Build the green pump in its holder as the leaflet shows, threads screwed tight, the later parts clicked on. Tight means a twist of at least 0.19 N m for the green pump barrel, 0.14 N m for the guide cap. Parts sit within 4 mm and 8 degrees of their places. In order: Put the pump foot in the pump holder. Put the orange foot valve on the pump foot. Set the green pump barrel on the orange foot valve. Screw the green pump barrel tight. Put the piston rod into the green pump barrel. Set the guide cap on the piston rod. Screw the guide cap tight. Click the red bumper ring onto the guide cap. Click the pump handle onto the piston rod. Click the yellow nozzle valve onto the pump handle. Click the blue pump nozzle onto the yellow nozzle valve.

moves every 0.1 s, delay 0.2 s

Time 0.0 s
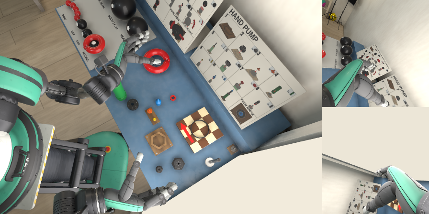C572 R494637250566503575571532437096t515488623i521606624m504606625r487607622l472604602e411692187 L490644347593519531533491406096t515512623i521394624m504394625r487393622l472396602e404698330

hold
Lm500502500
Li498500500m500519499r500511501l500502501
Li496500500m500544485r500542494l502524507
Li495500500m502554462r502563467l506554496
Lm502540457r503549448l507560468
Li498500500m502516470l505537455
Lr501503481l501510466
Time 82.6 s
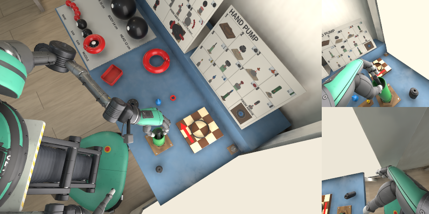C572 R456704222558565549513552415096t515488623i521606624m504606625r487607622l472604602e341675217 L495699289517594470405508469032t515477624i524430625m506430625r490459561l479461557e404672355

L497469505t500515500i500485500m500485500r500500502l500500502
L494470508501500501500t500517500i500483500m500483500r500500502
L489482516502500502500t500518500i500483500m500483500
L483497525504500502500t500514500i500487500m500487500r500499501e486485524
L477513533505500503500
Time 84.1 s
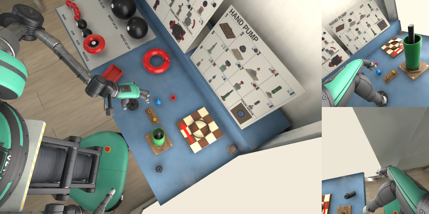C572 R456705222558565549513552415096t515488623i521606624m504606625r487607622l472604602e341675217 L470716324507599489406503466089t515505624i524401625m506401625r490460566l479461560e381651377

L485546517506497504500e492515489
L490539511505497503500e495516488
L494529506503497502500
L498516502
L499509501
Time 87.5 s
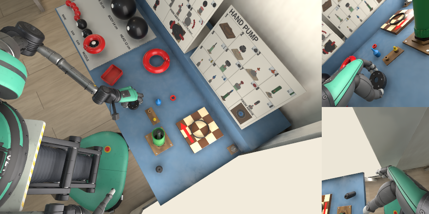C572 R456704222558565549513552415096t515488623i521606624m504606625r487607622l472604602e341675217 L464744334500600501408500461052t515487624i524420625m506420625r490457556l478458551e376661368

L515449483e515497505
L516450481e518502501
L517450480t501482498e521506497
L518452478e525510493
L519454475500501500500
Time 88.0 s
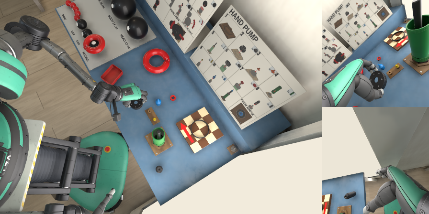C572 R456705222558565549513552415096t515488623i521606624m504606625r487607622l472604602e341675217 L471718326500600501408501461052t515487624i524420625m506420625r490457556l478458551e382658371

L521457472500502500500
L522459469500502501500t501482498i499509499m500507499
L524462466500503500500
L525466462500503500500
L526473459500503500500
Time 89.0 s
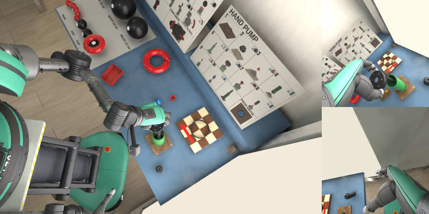C572 R457705222558565549512552415096t515488623i521606624m504606625r487607622l472604602e341675217 L495687291500600501405500469052t515487624i524420625m506420625r490457556l478458551e422672343

L501505499
L500504500
hold
hold
hold
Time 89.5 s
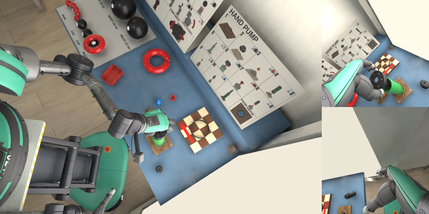C572 R456704222558565549513552415096t515488623i521606624m504606625r487607622l472604602e341675217 L496690289500600501405501469052t515487624i524420625m506420625r490457556l478458551e422672342

hold
L498500500
L498502500501500501500
L498504500
L499506499e500499502
L499508500
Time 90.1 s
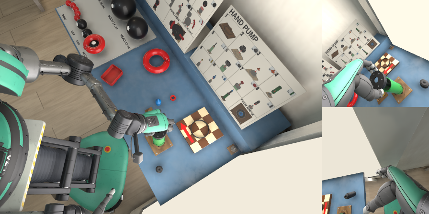C572 R456704222558565549513552415096t515488623i521606624m504606625r487607622l472604602e341675217 L496690289500600501405500469052t515487624i524420625m506420625r490457556l478458551e422672342

L500509500
L500508500
L500506500
L500504500
L500503500
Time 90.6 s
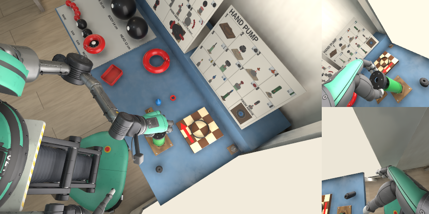C572 R456705222558565549513552415096t515488623i521606624m504606625r487607622l472604602e341675217 L495694289500600501405500469052t515487624i524420625m506420625r490457556l478458551e420673343

hold
hold
hold
L500506500
L499512500501500501500
L499516500
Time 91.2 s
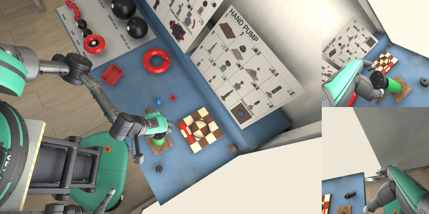C572 R456704222558565549513552415096t515488623i521606624m504606625r487607622l472604602e341675217 L495695289500600501405500469052t515487624i524420625m506420625r490457556l478458551e420673343

L499514500
L500511500
L500507500
L500506500
L500505500
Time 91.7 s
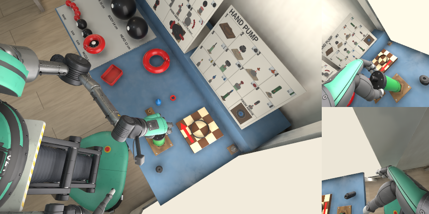C572 R456705222558565549513552415096t515488623i521606624m504606625r487607622l472604602e341675217 L495702289499600502405499469052t515487624i524420625m506420625r490457556l478458551e418674343

L500503500
hold
hold
L499502500500512501500
L499502500501525501500
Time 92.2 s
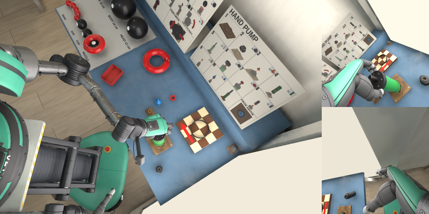C572 R456704222558565549513552415096t515488623i521606624m504606625r487607622l472604602e341675217 L495703289499600502405500469052t515487624i524420625m506420625r490457556l478458551e418674343

L499502502501538501500
L499502501500546500500e497474541
L499502501499550500500
L499502501499551501500
L499502501499551501500
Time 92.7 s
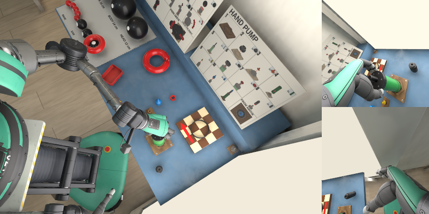C572 R456704222558565549513552416096t515488623i521606624m504606625r487607622l472604602e341675217 L495703288500600504403499525052t515487624i524420625m506420625r490457556l478458551e416668355

L499502501500551501500
L499502501500551501500
L500502501499551501500
L500502501499551501500
L499502501499551501500
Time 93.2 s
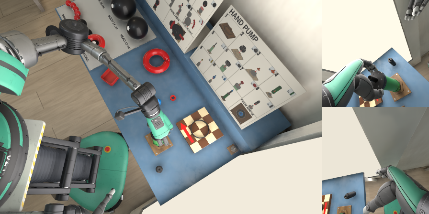C572 R456704222558565549513552415096t515488623i521606624m504606625r487607622l472604602e341675217 L495703289503600503467498594052t515487624i524420625m506420625r490457556l478458551e424654364

L499502500500551501500
L500502500500550500500
L500502500500543500500
L500501500500533501500
L500501500501519501500
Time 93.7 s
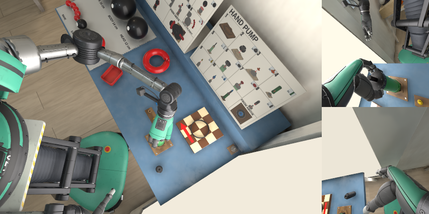C572 R456704222558565549513552415096t515488623i521606624m504606625r487607622l472604602e341675217 L495704289505600499543499590052t515487624i524420625m506420625r490457556l478458551e436654354

hold
hold
hold
L499501500500501500500t500491499i500505499m500504499
L499500500500500500500t501500500i500501500m500501500
L500500500500490500500t500501500i500499500m500499500
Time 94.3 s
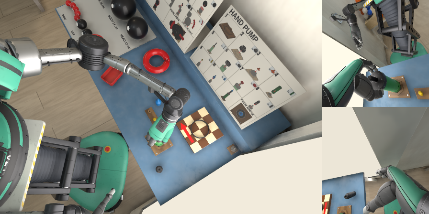C572 R456704222558565549513552415096t515488623i521606624m504606625r487607622l472604602e341675217 L495704289504600499563499578052t515487624i524420625m506420625r490457556l478458551e441652347

L500499500500476500500t500501500i500498500m500498500
L500500501500462500500t500501500i500497500m500497500
L499500501500453501500t500502500i500497500m500497500
L499499500499449500500t500503500i500497500m500496500
L500499499499448500500t500503500m500498500r500501501l500501501
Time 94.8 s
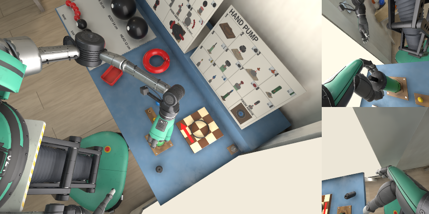C572 R457705222558565549513552416096t515488623i521606624m504606625r487607622l472604602e341675217 L495704289503600501529498596057t515490624i524417625m506417625r490457556l478458551e433654356

L500499499499448500500r500503503l500500503
L501499499499448500500r500502506l500501504
L500499499499449499500t500499500l501503504
L500499499500448499500t500499500r500500503l501502504
L501499500500448499500i499499500r500500502l501501504
